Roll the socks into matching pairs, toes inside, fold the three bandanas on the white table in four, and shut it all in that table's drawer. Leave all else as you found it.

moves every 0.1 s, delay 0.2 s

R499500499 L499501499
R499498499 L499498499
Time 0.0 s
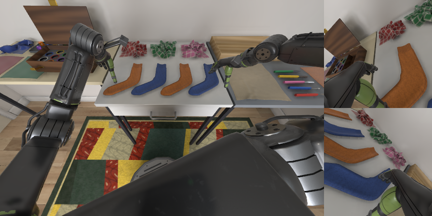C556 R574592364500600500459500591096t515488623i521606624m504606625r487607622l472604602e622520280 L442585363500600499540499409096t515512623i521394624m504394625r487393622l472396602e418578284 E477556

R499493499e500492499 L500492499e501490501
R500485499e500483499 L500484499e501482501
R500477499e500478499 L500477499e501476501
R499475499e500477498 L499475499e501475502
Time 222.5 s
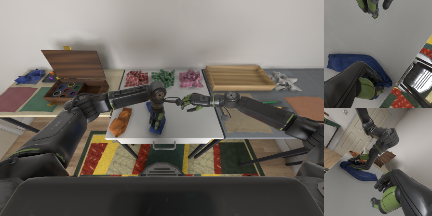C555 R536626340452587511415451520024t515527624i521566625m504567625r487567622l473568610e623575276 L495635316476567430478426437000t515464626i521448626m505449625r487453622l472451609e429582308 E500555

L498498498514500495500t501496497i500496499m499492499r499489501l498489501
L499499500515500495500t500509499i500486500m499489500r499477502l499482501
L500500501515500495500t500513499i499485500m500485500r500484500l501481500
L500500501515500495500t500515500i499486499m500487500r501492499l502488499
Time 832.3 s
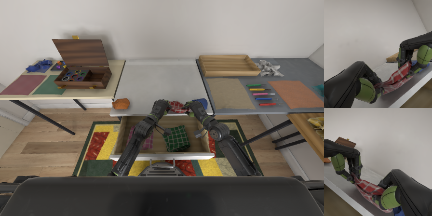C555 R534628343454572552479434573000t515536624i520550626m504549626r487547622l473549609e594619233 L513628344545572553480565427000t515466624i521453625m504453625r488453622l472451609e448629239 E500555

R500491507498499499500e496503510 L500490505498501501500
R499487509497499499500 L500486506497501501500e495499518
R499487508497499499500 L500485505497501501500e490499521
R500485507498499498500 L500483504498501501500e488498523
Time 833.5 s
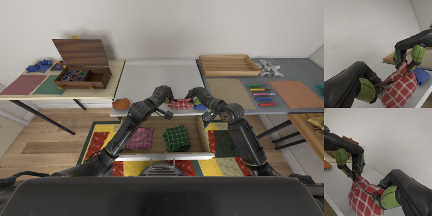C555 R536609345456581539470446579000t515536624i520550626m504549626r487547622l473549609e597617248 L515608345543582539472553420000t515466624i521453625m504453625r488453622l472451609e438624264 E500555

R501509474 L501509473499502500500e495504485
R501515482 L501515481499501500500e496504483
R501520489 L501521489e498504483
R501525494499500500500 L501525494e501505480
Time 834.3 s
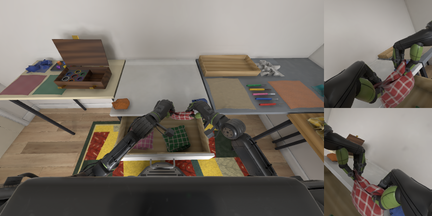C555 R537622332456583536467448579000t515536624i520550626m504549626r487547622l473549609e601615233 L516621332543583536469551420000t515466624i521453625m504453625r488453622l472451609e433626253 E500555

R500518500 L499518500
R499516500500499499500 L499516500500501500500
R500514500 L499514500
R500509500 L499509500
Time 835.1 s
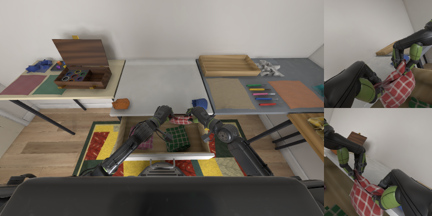C555 R537633332456583535466449579000t515536624i520550626m504549626r487547622l473549609e603614231 L516631332543583536468551420000t515466624i521453625m504453625r488453622l472451609e431626249 E500555

hold
R499500500
hold
hold
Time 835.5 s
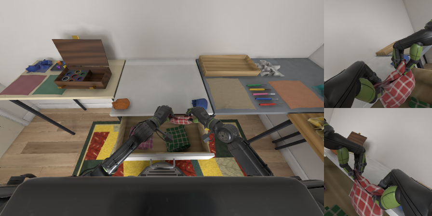C555 R537633332456583535466449579000t515536624i520550626m504549626r487547622l473549609e603614231 L516631332543583536468551420000t515466624i521453625m504453625r488453622l472451609e431626249 E500555

hold
R498502496500499500500 L499503495500501500500
R497504492 L498505491
R497506490499499500500 L497507489500502500500
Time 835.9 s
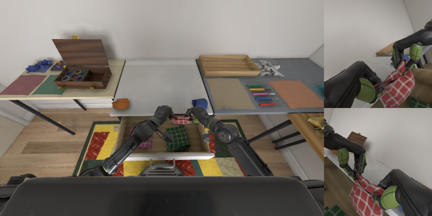C555 R537632332456583535466449579000t515536624i520550626m504549626r487547622l473549609e602614231 L516631332543583536468551420000t515466624i521453625m504453625r488453622l472451609e431626249 E500555

R498507490499499500500 L498508490499502500500
R499510490499498499500 L498510491499502501500
R499512491498498498500 L499513491498502501500
R500516492497498498500 L499516492497502502500
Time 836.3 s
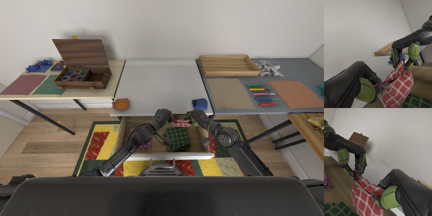C555 R537635328456583533464449578000t515536624i520550626m504549626r487547622l473549609e604613228 L516634328544583534465550421000t515466624i521453625m504453625r488453622l472451609e429626246 E500555

R499518492496498498500 L500518492497502502500
R499518490496498497500 L500518490496502502500
R499517488496498497500 L499517488495502503500
R499517486496497497500 L499517487495503503500
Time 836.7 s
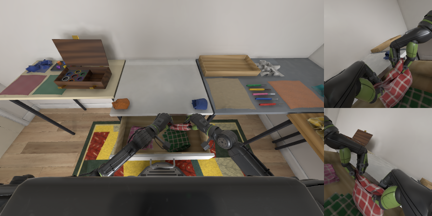C555 R536641324457586528460454579000t515536624i520550626m504549626r487547622l473549609e605611227 L516641324542586529462546420000t515466624i521453625m504453625r488453622l472451609e427626244 E500555

R499517486495497497500 L500517485495503503500
R500516486494497496500 L500516485495503504500
R499515486494497496500 L500516486494503504500
R499514487494496496500 L500515487494504504500
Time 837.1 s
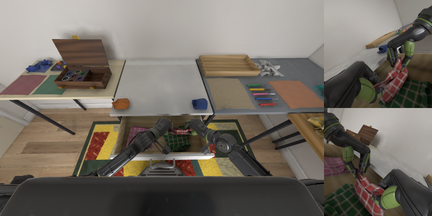C555 R537648318460589521455461581000t515536624i520550626m504549626r487547622l473549609e607610226 L516647317539590521457538418000t515466624i521453625m504453625r488453622l472451609e425625243 E500555

R499514487494496496500 L499514488494504504500
R499513489495496496500 L499512489495504504500
R499512489495496496500 L500511489495503504500
R500510490495497495500 L500510490495503504500
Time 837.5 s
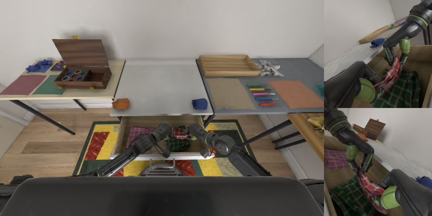C555 R536654312465593511449471581000t515536624i520550626m504549626r487547622l473549609e608609226 L516653311534593511450528418000t515466624i521453625m504453625r488453622l472451609e424625243 E500555

R500509491495497496500 L500509491495504503500
R499508492495497496500 L499508492495504503500t501482494
R499507493495497496500 L499507493495503503500
R499504496 L499505496
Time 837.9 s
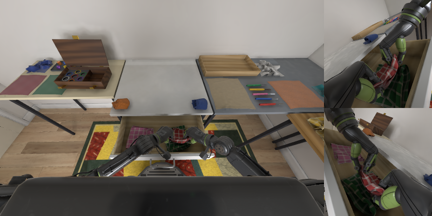C555 R537658307470595502443480580000t515536624i520550626m504549626r487547622l473549609e609608226 L516657307530595503444520419000t515466624i521453625m504453625r488453622l472451609e423625245 E500555

L499503498499500501500
hold
hold
R500501499499500499500 L500502501499501501500i499510496
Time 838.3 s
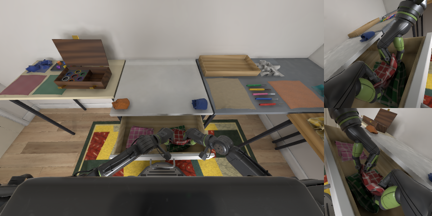C555 R536659305473596499441484579000t515536624i520551626m504549626r487547622l473549609e609608227 L516659305528596499443516419000t515466624i521452625m504453625r488453622l472451609e423624246 E500555

R500502499498499498500t501511496i500496498m500501499r500506501l498506501 L500504501498501502500t501489497i499502499m500497500r499494501l499494501
R500503499497498498500t500497499i501512501m500514500r499517502l498515501 L500504500497502502500t500502500i500487502m500489501r499485501l498485501
R500503499497497497500t499487500i501519500m500520501r499525502l499521500 L499503499497503502500t499511500i499481501m500479501r500476500l500479500
R500502498497496497500t499483501i500518500m500516500r500517499e500501506 L498502499497503503500t499514500i500476500m500481501r500479500
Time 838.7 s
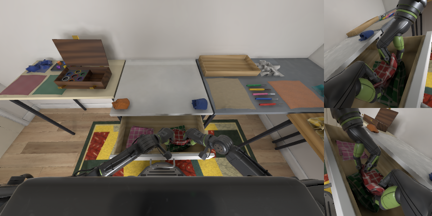C555 R537660305474597497440487579000t516537624i520552626m504550626r487550622l472552610e609609228 L516660305526597497442513420000t516465624i522452625m504452625r487450622l472448610e424624247 E500555

R501502498496496497500t500487501i500513499m500512500r501509498l501508499 L498502498496503503500i500483498m500488499r501489499l501492499e497497513
R501501499496497497500t500495500i500505499m500506499r501503498l501506499 L498502498496503503500t500505500i500491499m500493500r500496499l501494499
R502501499497497497500 L497501499496503503500m500496500
R502500499497497497500 L497500499497504503500r500499500
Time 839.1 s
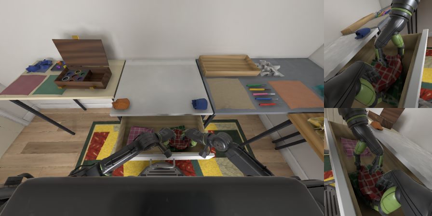C555 R537660304479597490436494576034t515522624i521571626m504570626r487570622l472570609e609609231 L516660304521597491438506422033t515478624i521429625m504432625r487428622l472430610e424624252 E500555

R502500498496497497500r500501500 L497500498497504503500
R501498498496497497500 L497499498497503503500
R502497498497496497500 L497497498496503503500
R502494498498497498500 L497493498497503502500
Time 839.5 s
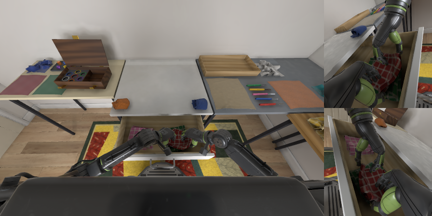C555 R539660303484597484432500574036t515522624i521572625m504572625r487572621l472574609e610609234 L514660303516598485434500425036t515479624i521428625m504428625r487427622l472426609e423623256 E500555

R502491498498497498500 L497490498498503501500
R502486498 L496486498
R502481499 L496482499
R503476500501500501500 L496476500
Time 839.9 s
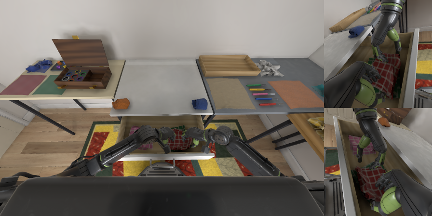C555 R540657302488597481429505570036t515521624i521572625m504572625r487572621l472574609e611607237 L513656302513597481430495428036t515479624i521428625m504428625r487427622l472426609e423622259 E500555

R504472502 L495472502501500499500
R506469506502501502500 L493468506503499498500
R507467510503501503500 L491468509503499497500
R508471512503501503500 L490471512503499497500
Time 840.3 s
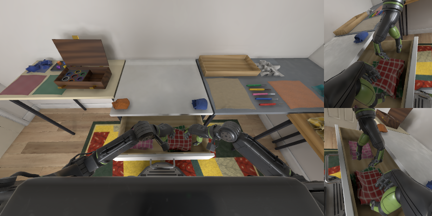C555 R542645303487597482429503570036t515521624i521572625m504572625r487572621l472574609e615604239 L511645302514597482431497428036t515479624i521428625m504428625r487427622l472426609e421620262 E500555

R507477512503501503500 L491477512503499497500
R505487507 L494487507
R501496502 L497497502
hold
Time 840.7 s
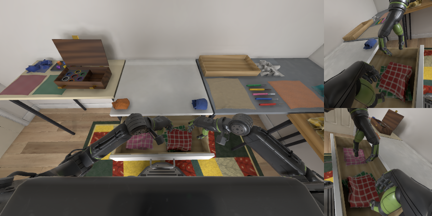C555 R545633307482597487430497572036t515521624i521572625m504572625r487572621l472574609e620598241 L508633307518597487432503427036t515479624i521428625m504428625r487427622l472426609e419618266 E500555

hold
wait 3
R500502499
hold
hold
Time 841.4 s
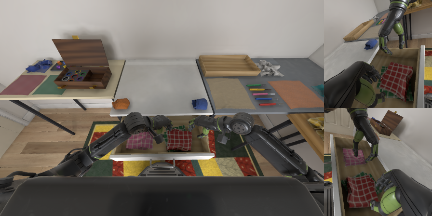C555 R545633308482597487430497572036t515521624i521572625m504572625r487572621l472574609e620598241 L507633307518597487432503427036t515479624i521428625m504428625r487427622l472426609e418618266 E500555

R499501500
hold
R500499501500501500500t500488500i500513500m500512500r500513500l500513500 L495499501t500512500i500488500m500488500r500488500l500488500
R503495504501502500500t500476500i500524500m500519501r500520501l500522498 L489495504501499500500t500523500i500476500m500479500r500481501l500480498
R504493507501503499500t501472500i500529500m500527501r501526501l499526494 L483493506501498500500t500531499i500472500m500470500r501475501l499475495
R505492508501504499500m500523500r500520500l500517493 L481492507501497501500m500477499r500480499l500483494
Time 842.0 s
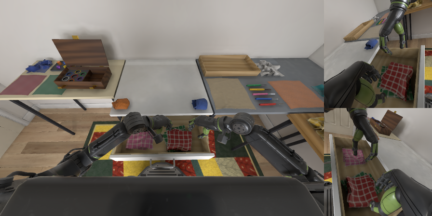C555 R546633308482597487431497572047t515516624i521578625m504578625r487579622l472582610e620598241 L506632308518597487432503427047t515484624i521422626m504422626r487421622l472419609e418617266 E500555

R505492508501504499500t500487498m500516499r500512499 L479492508501497501500t500513498m500486499r500487499
R506492508501504499500i500504499r500508499l500504498 L479490509502497501500i500495498r500491499l500495497
R506491510502504499500 L477491509502496501500m500498500
R507491511502505499500e499501505 L475491510501496501500i500497499
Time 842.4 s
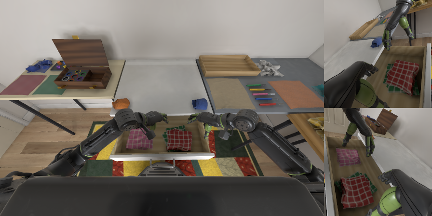C555 R548629312482598489435497576096t515490624i521603625m504605626r487603622l472601604e621596242 L498628311518598490435504424096t515512623i521398625m504395625r488397622l472398603e412615266 E500555

R507491512502505498500e499501506 L473490512501496501500
R507491513502506498500 L472490514502496501500
R508491515502506498500 L471491515502496502500
R508492516502506498500 L470492516502495502500
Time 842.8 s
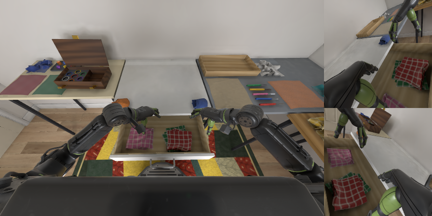C555 R551625317484598493440496580096t515488623i521605625m504606625r488607622l472604602e621597244 L487624316517598493440505420096t515512623i521395625m504394625r488393622l472396602e405611266 E500555

R509493517502507498500 L468493518502494502500
R509494518501508498500 L467494519502492502500
R509494518501509497500 L467494520501491502500
R508494519502509497500 L467494521501490503500
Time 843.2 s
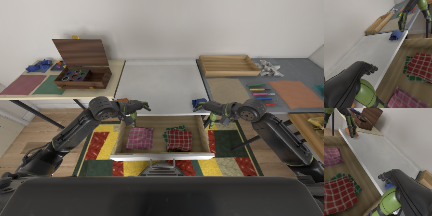C555 R555621324486599497449495586096t515488623i521605625m504606625r488607622l472604602e621596248 L474620324514599497446505416096t515512623i521395624m504394625r488393622l472396602e397605264 E500555

R509495519502509497500 L468494523501490503500
R509495519501509497500 L469495523502490503500
R508496519501508497500 L471497522502491503500
R507497519501508497500 L472497522501491502500
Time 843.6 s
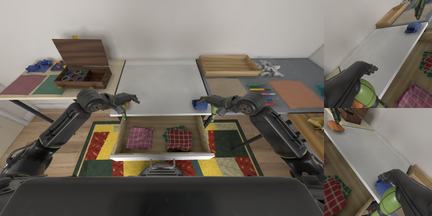C555 R560619333490599501461495592096t515488623i521605625m504606625r488607622l472604602e619598253 L460617333511599500459505409096t515512623i521395624m504394625r488393622l472396602e392600264 E500555

R505498519501507498500 L474497521501492502500
R504499519502507498500 L477499520501492503500
R504500518501507498500 L479500519501492503500
R503501518501507498500 L482501517501492502500
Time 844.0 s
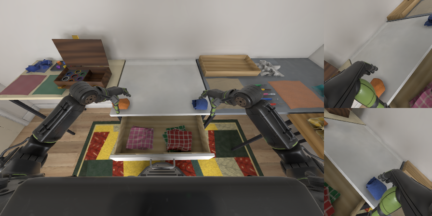C555 R562617342493600503471495596096t515488623i521605625m504606625r488607622l472604602e616599260 L448616343507600503471505405096t515512623i521395624m504394625r488393622l472396602e390597265 E500555

R503502518501508498500 L483503516501492502500
R502504517501508498500 L485504516501492502500
R501505517501507498500 L487505515501492502500
R501506517501506498500 L488506514501492501500
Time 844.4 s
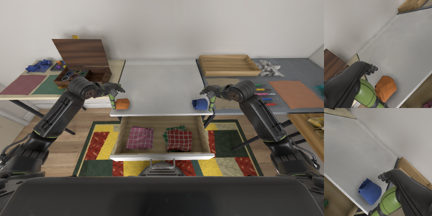C555 R564618350497600504482495598096t515488623i521605625m504606625r488607622l472604602e612600266 L440617351503600504482505402096t515512623i521394624m504394625r488393622l472396602e391596267 E500555

R501505513500505499500 L491505510500494501500
L496502505
hold
L500501498501500500500
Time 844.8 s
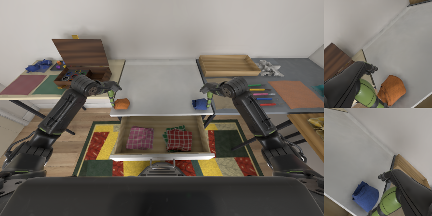C555 R564620356499600504490496599096t515488623i521605625m504606625r488607622l472604602e608602271 L436618356501600505492505400096t515512623i521394624m504394625r488393622l472396602e393597269 E500555

L500501498
hold
hold
hold
